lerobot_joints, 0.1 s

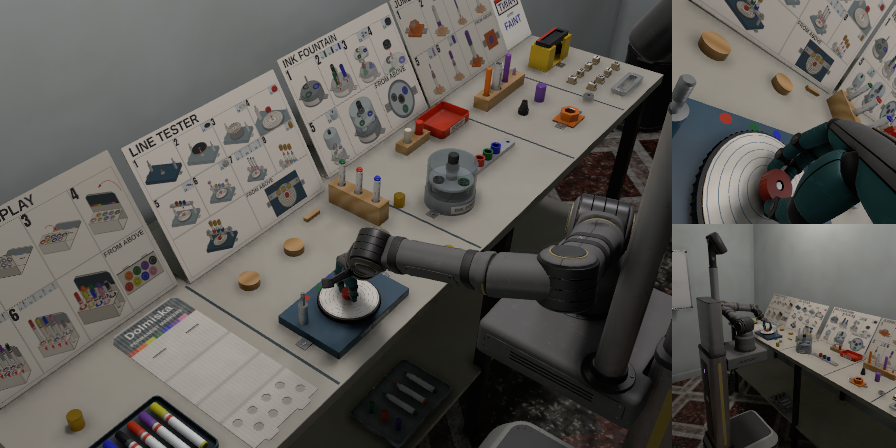R joints -108 72 -82 102 42 55 57, 407 277 893, 0 0 -100, 81 -59 0, 18, tips 6 24 104, 21 53 105, 5 57 105. Torso joints 531. Base. Camera -266 1132 1920, 50 -61 -62, -78 -63 -1
{"j1.pos": -107.7, "j2.pos": 71.8, "j3.pos": -82.3, "j4.pos": 101.7, "j5.pos": 42.5, "j6.pos": 55.5, "j7.pos": 57.5, "grip.pos": 22, "thumb_x.pos": 6.1, "thumb_y.pos": 24.4, "thumb_z.pos": 103.7, "index_x.pos": 21.1, "index_y.pos": 53.5, "index_z.pos": 104.8, "middle_x.pos": 4.7, "middle_y.pos": 56.6, "middle_z.pos": 105.2, "t1.pos": 531.1, "forward.pos": 0.0, "left.pos": 0.0, "turn_left.pos": 0.0}

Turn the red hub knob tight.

{"j1.pos": -103.3, "j2.pos": 75.9, "j3.pos": -83.5, "j4.pos": 93.6, "j5.pos": 41.1, "j6.pos": 68.3, "j7.pos": 72.1, "grip.pos": 3, "thumb_x.pos": 18.0, "thumb_y.pos": 53.2, "thumb_z.pos": 91.9, "index_x.pos": 18.0, "index_y.pos": 40.6, "index_z.pos": 100.0, "middle_x.pos": 4.6, "middle_y.pos": 40.4, "middle_z.pos": 99.1, "t1.pos": 531.2, "forward.pos": 0.0, "left.pos": -0.1, "turn_left.pos": 0.0}
